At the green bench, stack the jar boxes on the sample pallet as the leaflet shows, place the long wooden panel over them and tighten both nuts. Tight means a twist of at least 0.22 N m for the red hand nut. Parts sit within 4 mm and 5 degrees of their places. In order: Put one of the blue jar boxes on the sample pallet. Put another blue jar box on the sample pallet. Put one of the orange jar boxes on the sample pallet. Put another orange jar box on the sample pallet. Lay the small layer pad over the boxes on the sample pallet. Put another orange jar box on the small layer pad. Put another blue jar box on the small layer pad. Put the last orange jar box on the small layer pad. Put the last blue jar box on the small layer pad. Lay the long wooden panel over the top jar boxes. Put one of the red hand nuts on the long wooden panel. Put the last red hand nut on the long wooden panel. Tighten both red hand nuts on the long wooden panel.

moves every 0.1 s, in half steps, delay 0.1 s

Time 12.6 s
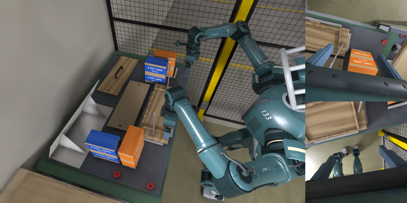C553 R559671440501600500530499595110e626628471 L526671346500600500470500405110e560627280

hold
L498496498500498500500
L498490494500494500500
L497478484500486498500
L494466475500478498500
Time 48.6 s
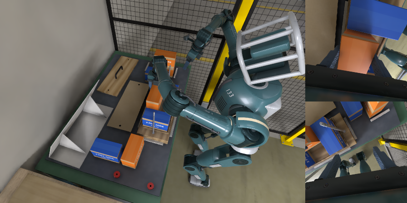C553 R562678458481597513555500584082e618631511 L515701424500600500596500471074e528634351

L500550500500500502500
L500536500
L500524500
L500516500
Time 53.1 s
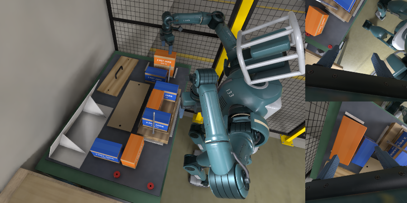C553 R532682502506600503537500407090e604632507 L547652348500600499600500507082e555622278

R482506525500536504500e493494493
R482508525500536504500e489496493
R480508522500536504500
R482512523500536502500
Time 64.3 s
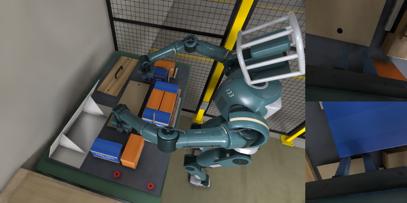C553 R499735479506598519596500471030e566656481 L466734372500600500596500471030e521659326

R500528498 L500528502
R500520498 L500520502
R498510498 L500510502
R496502496 L502502504
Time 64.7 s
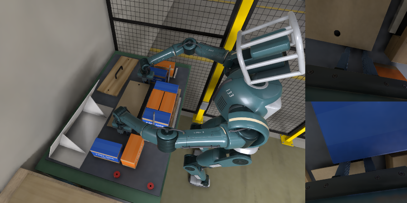C553 R499741479506598519596500471030e565660480 L466740372500600499596499471030e521663327

R498500494 L502500506
R499500492 L502500506
R498500494 L502500506
R498500494 L502500506502500500500
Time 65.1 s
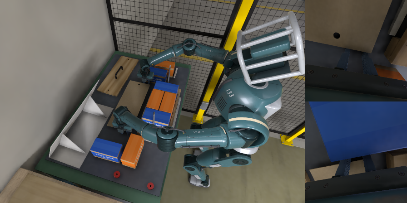C553 R499741478506598519596500471030e565660479 L467740374500600499596500471030e521663328

hold
hold
R498488496 L502488504
R498474494 L504474504
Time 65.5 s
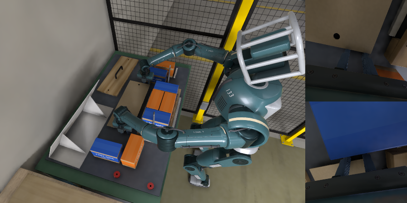C553 R499741478506598520596500471030e565660479 L467740374500600500596500471030e521663328

R500458494500500500500 L504458504
R502446494 L506446504
R509428493494500502500 L512428503
R515414489490500501500 L518412499
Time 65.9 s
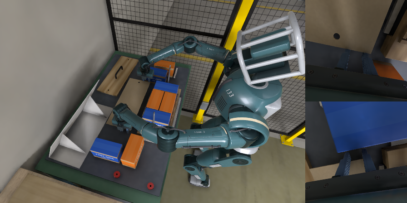C553 R499733478506598520596500471030e566655480 L467732374500600500596500471030e521658325

R521402488488500503500 L524400498504500498500
R525398486488500503500 L528396496506500498500e511440467
R529400484488500503500 L533400495
R535408483490500503500 L539408495504500498500
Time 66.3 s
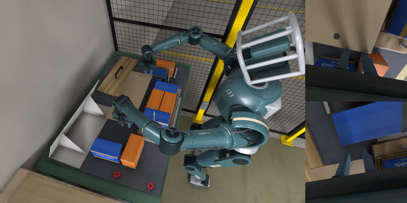C553 R503713476504599513596500471030e572644487 L471712372500600501596500471030e523647318

R542416481488500503500e540452527 L545416492504500498500
R546424480488500501500 L549422490504502498500
R550426480488500501500 L553426490504502498500
R552430480488500503500 L555428490504500496500
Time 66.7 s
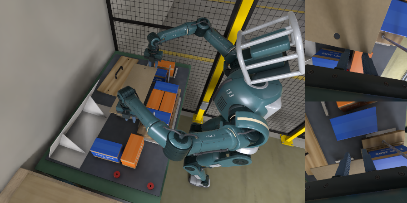C553 R512695473502600506596500471030e582634494 L480694369500600503596501471030e527638309

R552432480488500503500 L555432490504500496500
R548438480488500503500 L553436490504500498500
R535452483488500503500 L541452493504502498500
R523470486488500501500 L526468498504502498500
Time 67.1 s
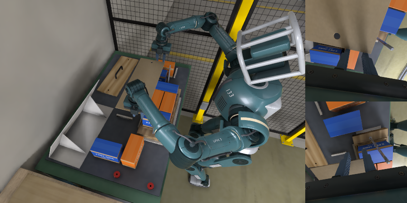C553 R522681470499600498596500470030e592630500 L491680366501600506596500471030e532632301

R511484491 L514484501
L506494504502500498500
hold
hold
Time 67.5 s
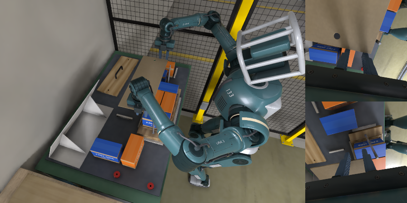C553 R525677468499600494595499470030e595629501 L494676365502600507596500471030e533631299

R509500493498500502500 L512500501
R521500490 L524500498
R537500485 L541498493e516494475
R552500482 L553498490502502500500
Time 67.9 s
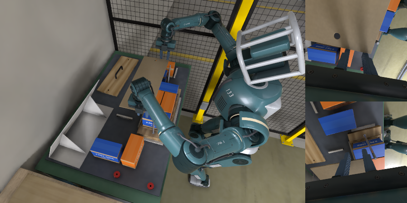C553 R527677468498600493595499470030e597629502 L496676365502600507596500471030e534631298

R558500479500500502500 L559500489502502502500
R560500479e543496517 L561500487
R560500479498500502500 L561500487
R558502481 L559500489502500500500
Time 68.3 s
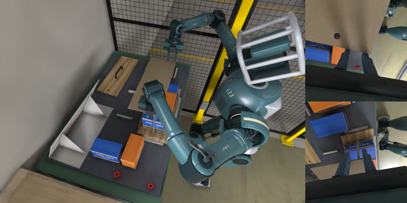C553 R539677464497600494595501470030e605629506 L508676361501600507596502471030e539631290

R543502483 L545500494
R527500488 L530500496
R513506491 L516506499
R504514494 L508512503
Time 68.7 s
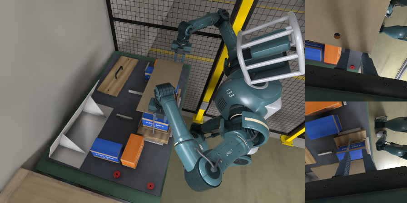C553 R549678461497600493595501470030e612631509 L518676358500600507596502471030e542632284

R500520496 L502520504
R498526496 L502526504
R498534496 L502536504e500506496
R498544496 L502544504
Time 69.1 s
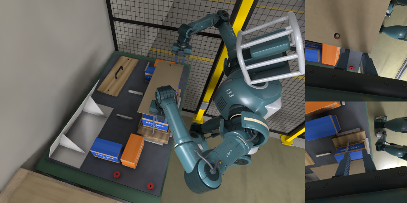C553 R549682461497600493595501470030e611632510 L518680358500600507596502471030e542634284

R498556496 L502554506
R498564494e494516504 L502564506
R498566494e494516504 L502568506
R500566494e492520503 L504568506
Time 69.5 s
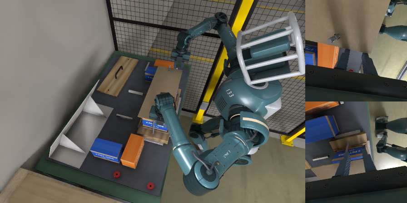C553 R549693461497600493595501470030e611636511 L518692358500600507596502471030e541637283

R498566494e490522503 L504564506
R498562494e488520501 L504560506
R498548494 L504546506
R498532494 L504532506
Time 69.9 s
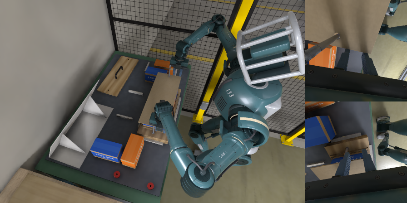C553 R549707461498600493595500470030e609640511 L518706358500600507596502471030e539642284

R498520494 L502520506
R498514494 L502514506
R500506498 L502508502
R502502502 L500502498
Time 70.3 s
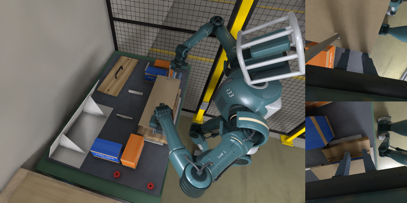C553 R550712461497600494595501470030e608642512 L518711358500600507596502471030e539644284

R503502508 L499502492
R503502512 L497500488
L499500492
R502500504
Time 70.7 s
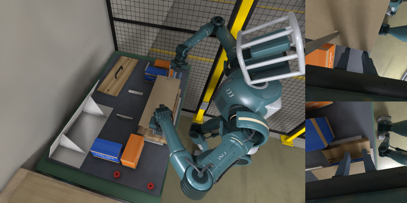C553 R550713463497600493596501470030e610643513 L517711357500600508596502471030e540645282

hold
hold
R500490500 L500490498
R498478500 L498476498
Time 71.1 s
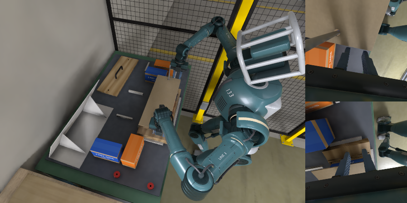C553 R550713463497600493596501470030e610643513 L517711357500600508596502471030e540645282

R500462498 L492460499
R500452498 L482450499498500502540
R500458500 L460458497496502500540
R500472502 L436470493496502500540e486484525
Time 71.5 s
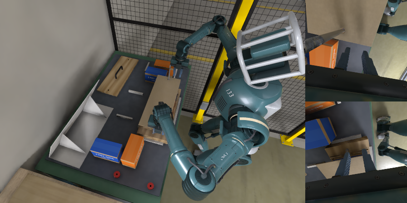C553 R550705463497600493595501470030e611641512 L516703356500600507596502471034e540642282

R500488500 L417482489496500500540e482488529
L409492487494500502538e477492534
L409510483494500502500e475502534
R500500500 L418528477494500502500e478512528
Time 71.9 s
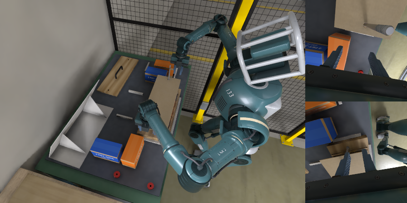C553 R550701463497600493595501470030e612640512 L499699354501600504595501470070e537640288

L436548477e480520522
L455558482496502502500e485520517
L477548490
L490532497498500502500
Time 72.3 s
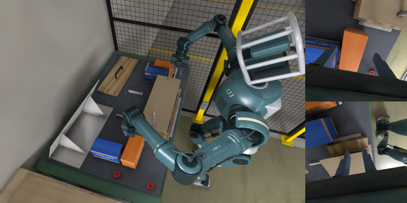C553 R550701463497600493596501470030e612640512 L485708350501600500595499470090e532643293

L498516498
hold
hold
L500500500
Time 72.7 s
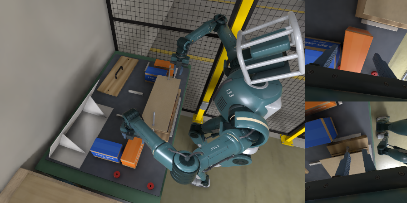C553 R550701463497600493595501470030e612640512 L484712350500600499595500470090e532645294

L500502500
L500512500
L500526500
L500542500
L500550500
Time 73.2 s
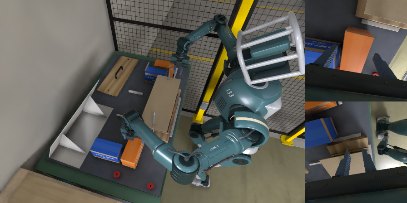C553 R550701463497600493595501470030e612640512 L484715350500600499595500470090e531646294

L500544500
L500532500
L500518500
hold
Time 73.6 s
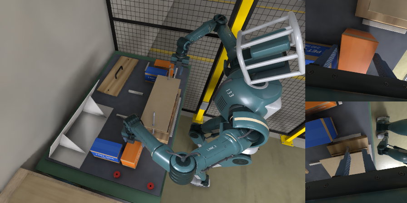C553 R550701463497600493595501470030e612640512 L484724350500600499595500470090e530650295

hold
L500500500500500500482
hold
hold
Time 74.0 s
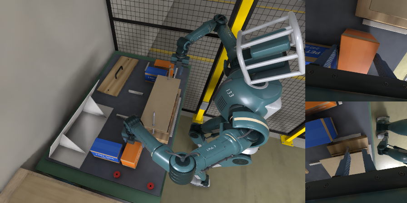C553 R550701463497600493595501470030e612640512 L483725350500600499595500470085e530650295

hold
hold
hold
L500486500
L502470500
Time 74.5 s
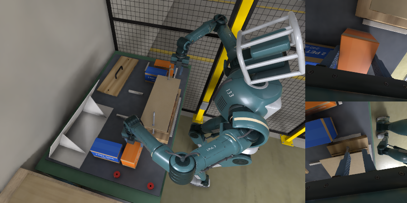C553 R550701463497600493595501470030e612640512 L483725350500600499595500470074e530650295

L506446500
L514426497
L527412494e522462478
L543410491e526460474
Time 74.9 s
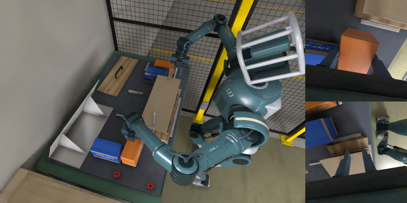C553 R550701463497600493595501470030e612640512 L486711349500600500595500470074e533644291

L555412490
L561414491
L565416491500498500500
L569420495
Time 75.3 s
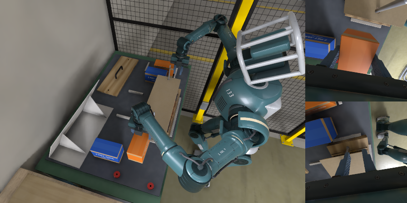C553 R550701463497600493595501470030e612640512 L496695347499600500595501470074e539639286

L570422500
L572422504e525470488
L571424512e520466496
L568426522e513464507
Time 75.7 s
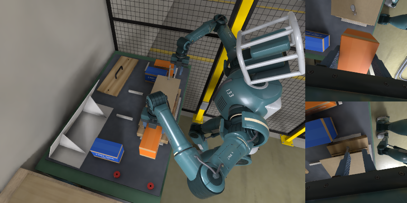C553 R550701463497600493595501470030e612640512 L511677347499600500596501471074e545634281

L561432537
L552438552
L539446567
L526454580500498498500
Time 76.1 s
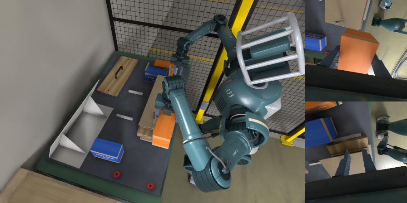C553 R550701463497600493595501470030e612640512 L524662354499600500596501471074e546625285

L515462593e480448581
L506468601e481452589
L500474602e482462595
L496476602e486472597
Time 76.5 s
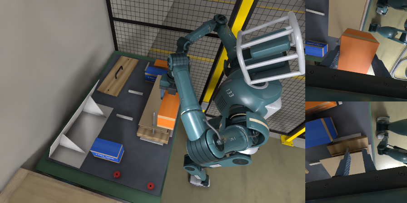C553 R550701463497600493595501470030e612639512 L528653373500600499596500472074e542615302

L496476594e491476592
L499480582e496482580
R500500500 L503502560e496492556
L505526539e494504530
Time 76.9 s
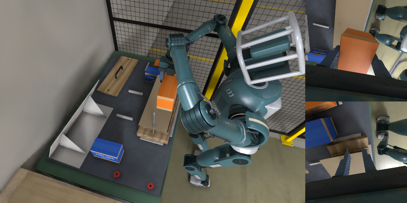C553 R550701463497600493595501470030e612639512 L528648394500600499596500471074e540609322

L503552518e489514509
L501566508
L502558504
L502538502
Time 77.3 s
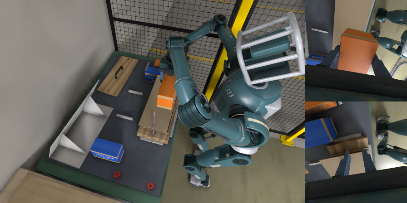C553 R550701463497600493596501470030e612640512 L529660400500600500596500471074e537613326

L500518500
hold
hold
hold
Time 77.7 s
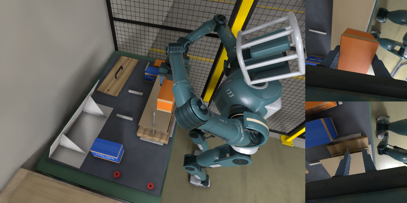C553 R550701463497600493595501470030e612640512 L529664400500600500596500471074e536613326

L498510500
L498522500500502500500
L498542500
L498558498
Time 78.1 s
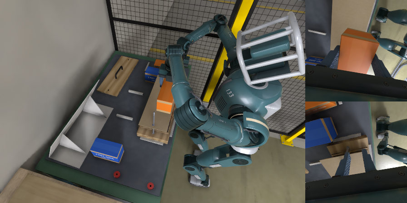C553 R550701463497600493595501470030e612640512 L529667400500600500596500471074e536614325

L500568500
L500570500e488518503
L500562500
L502550500
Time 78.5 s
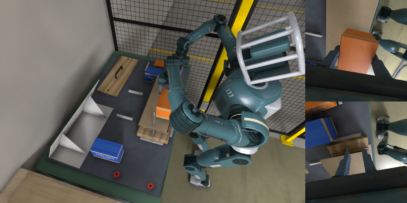C553 R550701463497600493595501470030e612640512 L528682400500600500596500471074e533619325

L500536500500500502500
L500526500
L500516500
L500510500500500500508
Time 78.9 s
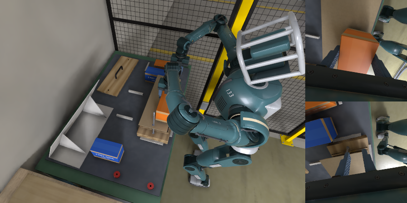C553 R550701463497600493595501470030e612640512 L528689400499600500596501470074e531622326

L500506500
hold
hold
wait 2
L500488500
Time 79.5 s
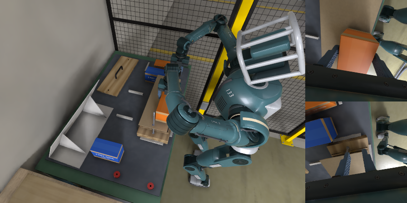C553 R550701463497600493595501470030e612640512 L528690400499600500596501471082e530623326

L500472500
L498454498500496500500
L492444495502492498508
L473450484504484498500
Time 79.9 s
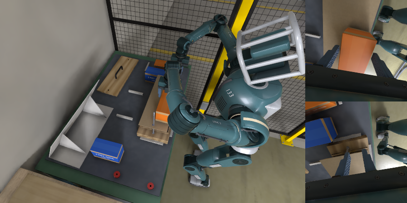C553 R550701463497600493595501470030e612640512 L528685400499600500596501472082e532621325

L452464472504474498500
L437478463506468498500
L427488458506466498500e505504460
L423496456506466500500
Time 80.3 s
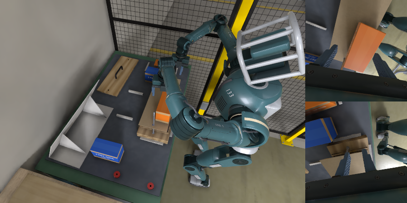C553 R550701463497600493596501470030e612640512 L519676394500600504599500489090e533620319

L423500456508466501500
L425506456508466501500
L423508454508466503500
L423508454508466503500
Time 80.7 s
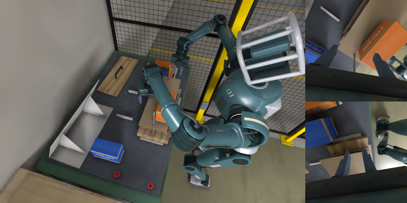C553 R550701463497600493595501470030e612640512 L500677384498600510598500518090e533624310

L423508454506464502500
L425514454506464502500
L426518452508466505500
L428520452506466504500e499512488
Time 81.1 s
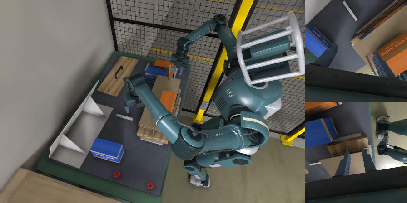C553 R550701463497600493595501470030e612640512 L486679375495599513591500540090e532627306

L430524452506466504500
L429528454506466506500
L432532450506466506500
L434536451506466506500
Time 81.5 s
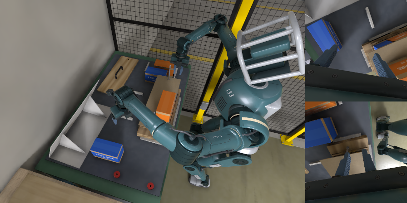C553 R550701463497600493595501470030e612640512 L470684365487598516578500562090e531631304

L434540453506464506500
L436544453506464506500
L437548455504466506500
L441552455503466508500
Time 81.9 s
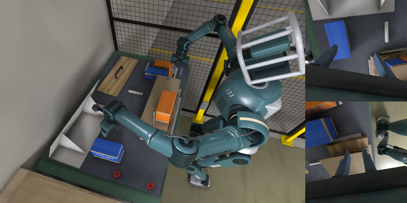C553 R550701463497600493595501470030e612640512 L454694353478596515556500583090e529638305

L447556460503466508500
L457558466503468508500
L466558475502472506500
L479544484502480504500
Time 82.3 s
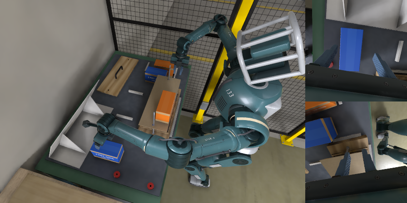C553 R550701463497600493595501470030e612640512 L444705345471595512537500593090e527643306

L492528495500488504500
L498514498
L500504500
hold
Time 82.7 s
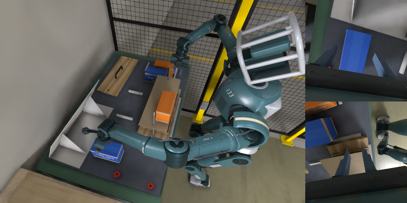C553 R550701463497600493595501470030e612640512 L441712343468594508527501596090e526646307

hold
L500512500502500500500
L502526500e500504500
L502540500
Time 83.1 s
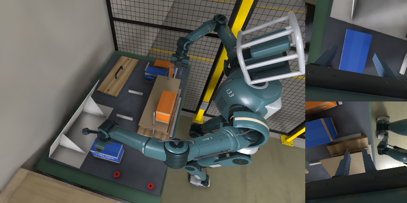C553 R550701463497600493595501470030e612640512 L442714343467594509527500596090e526647307

L502548502
L500546500
L500532500
L500516500
